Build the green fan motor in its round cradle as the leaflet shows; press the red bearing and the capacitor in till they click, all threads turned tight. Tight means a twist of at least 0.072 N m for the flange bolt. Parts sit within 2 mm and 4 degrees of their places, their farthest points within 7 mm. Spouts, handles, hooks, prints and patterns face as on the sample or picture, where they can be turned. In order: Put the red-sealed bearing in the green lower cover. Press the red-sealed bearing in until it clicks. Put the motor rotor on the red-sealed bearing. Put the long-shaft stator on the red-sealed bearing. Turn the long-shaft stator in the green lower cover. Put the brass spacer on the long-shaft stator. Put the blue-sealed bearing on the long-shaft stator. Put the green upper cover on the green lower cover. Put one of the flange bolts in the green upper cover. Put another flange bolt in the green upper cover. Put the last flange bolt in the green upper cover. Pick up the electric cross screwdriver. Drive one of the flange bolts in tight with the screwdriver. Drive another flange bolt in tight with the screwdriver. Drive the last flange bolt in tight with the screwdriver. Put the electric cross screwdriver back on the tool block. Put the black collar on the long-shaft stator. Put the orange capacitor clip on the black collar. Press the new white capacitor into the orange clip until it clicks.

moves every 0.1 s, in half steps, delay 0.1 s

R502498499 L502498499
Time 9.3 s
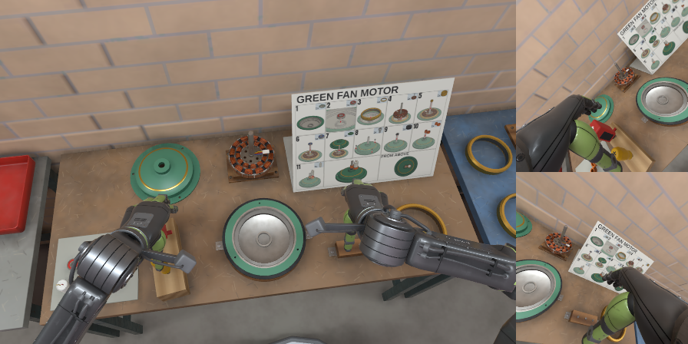C563 R544683320499600500508500600096t515488623i521606624m504606625r487607622l472604602e616654278 L454681310501600500491500400096t515512623i521394624m504394625r487393622l472396602e411670233

Lm500502500
Li498500500m500519499r500511501l500502501
Li496500500m500544485r500542494l502524507
Li495500500m502555462r502564467l506554496
Lm502542456r503552448l507561468
Li498500500m502518468r502524456l504538454
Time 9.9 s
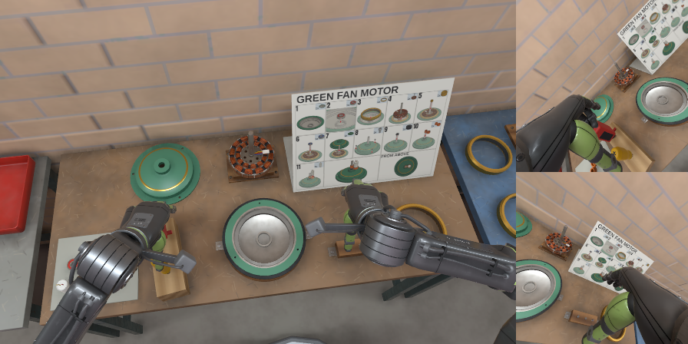C563 R544683320499600500508500600096t515488623i521606624m504606625r487607622l472604602e616654278 L454681310501600500491500400076t515512623i517395624m505447600r488449603l476437606e410670233

Ll502512463
Lm500501494r500500495l500500483
Lm500500496r500499495l501500494
Lr500499496
Ri501500500r500489501l500498501
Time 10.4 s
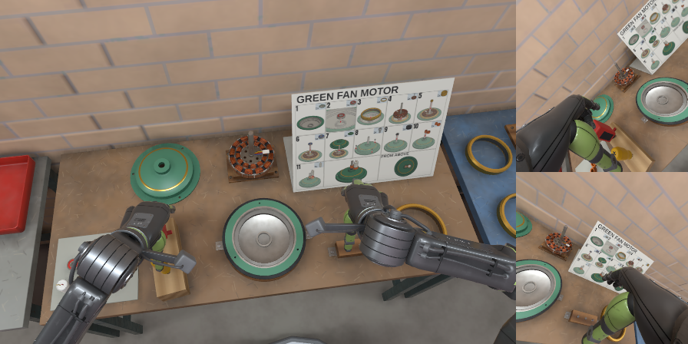C563 R544683320499600500508500600096t515488623i521606624m504606625r487607622l472604602e616654278 L454681310501600500491500400072t515512623i516395624m506456575r490460568l479461560e410670233

Ri502500500m501500500r500458494l502476507
Rm502500500r502436467l506446496
Rm502500500r503449447l507439468
Ri501500500r502476456l504462454
Rl502488463
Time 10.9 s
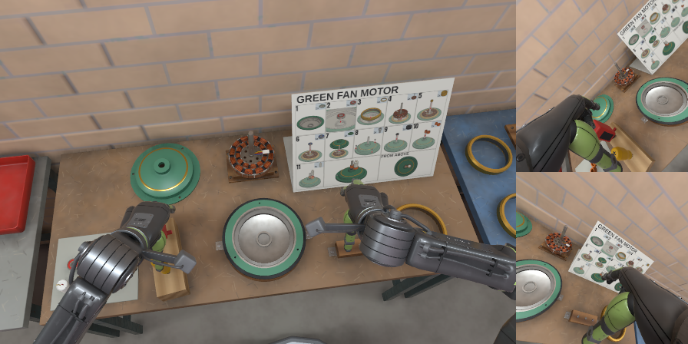C563 R544683320499600500508500600096t515488623i523606624m506606625r490540581l478542587e616654278 L454681310501600500491500400072t515512623i516395624m506456575r490460567l479461559e410670233

Rl500500483
Rr500501495l501500494
R502496501r500500498 L502494501
R502488501r500500498e498488499 L502486501e500490500
R502476499r500500499e500476500 L502476499e498480499
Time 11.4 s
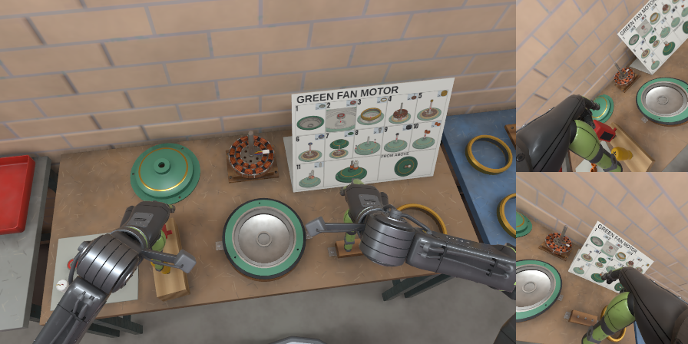C563 R544683320499600500508500600096t515488623i524605624m506606625r490540568l479539560e616654278 L454680310501600500491500400072t515512623i516395624m506456575r490460567l479461559e411670233

R502466499e499466502 L502466499e498468499
R502458499e498460501 L502458499e500460500
R502448501e496456499 L502448501e502454501
R502448499e496456499 L502448501e502454501
R502454499e498458499 L502452499e502456501
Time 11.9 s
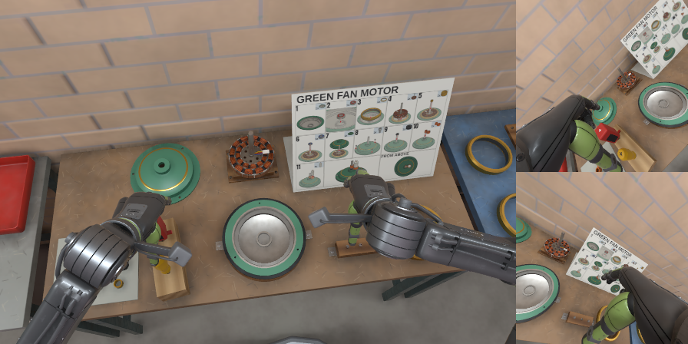C563 R544672320499600500509500600096t515488623i524605624m506606625r490540567l479539559e616645278 L454669310501600500491500400072t515512623i516395624m506456575r490460567l479461559e411660233

R501456498e498458499 L502454499e500458500
R501460498e498458499 L502458499e498462499
R502460499e500460500 L502460499e498462499
R502458499e500460500 L502458499e500460500
R502458499e500460500 L502458499e500462500
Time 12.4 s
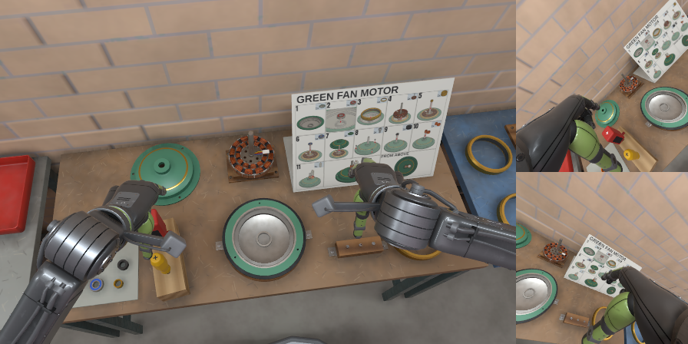C563 R544660320499600500508500600096t515488623i524605624m506606625r490540567l479539559e615633278 L454658310501600500491500400072t515512623i516395624m506456575r490460567l479461559e411649233

R502460499e499460502 L502460499e498464501
R502456499e498458501 L502456499e498460499
R502454499e498456499 L502454499e500458500
R502458499e498458499 L502456499e500460500
R502460499e498460499 L501458498e500462500
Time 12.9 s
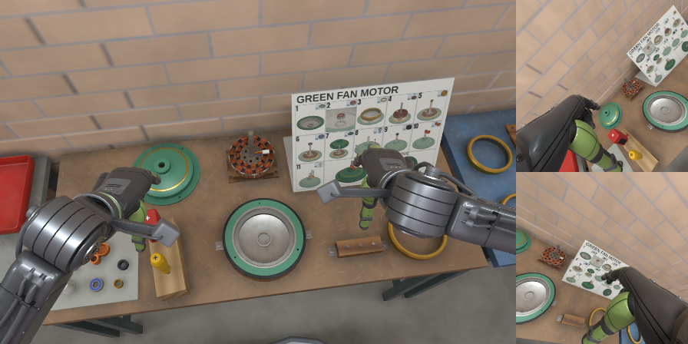C563 R544649320499600500508500600096t515488623i524605624m506606625r490540567l479539559e615622278 L454646310501600500491500400072t515512623i516395624m506456575r490460567l479461559e411637233

R502460499e499462502 L501460498e498462499
R502458499e499458502 L502458499e498460499
R502456499e498456499 L502454499e499458502
R503458497e498458499 L502456499e499462502
R503462497e499462502 L503462497e498466501
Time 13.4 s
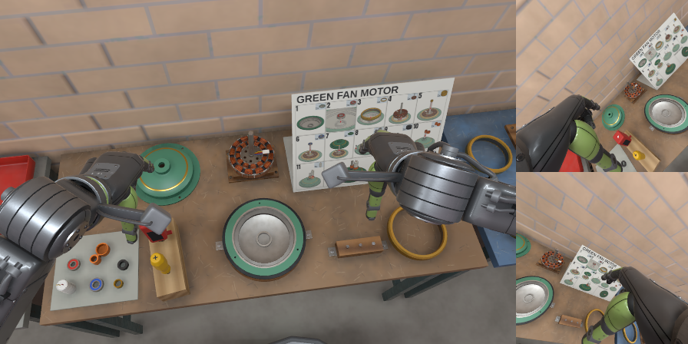C563 R544638320499600500509500600096t515488623i524605624m506606625r490540567l479539559e615611278 L454635310501600500491500400072t515512623i516395624m506456575r490460567l479461559e411626233

R501472496e501464504 L503472497e494472500
R501482498e501476502 L503482497
hold
hold
hold
